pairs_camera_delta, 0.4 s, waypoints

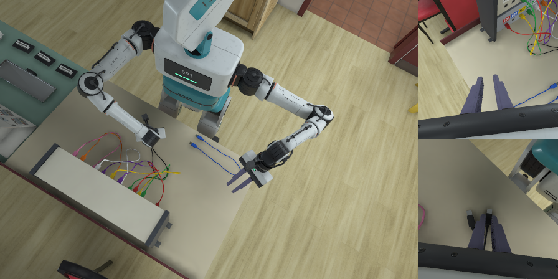R -295 -43 1391, -21 -14 97, 97 -13 20, 14. L 94 185 1104, -53 56 63, -56 -80 24, 24. Base. Camera 2099, 13 -37 -92

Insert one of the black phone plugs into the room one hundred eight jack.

R: position x=+3 y=-30 z=-111 rotation rx=+3.1 ry=-9.5 rz=-23.2 grip=-14 | L: position x=+0 y=+0 z=+0 | base forward=+0 left=+0 turn_left=+0.0
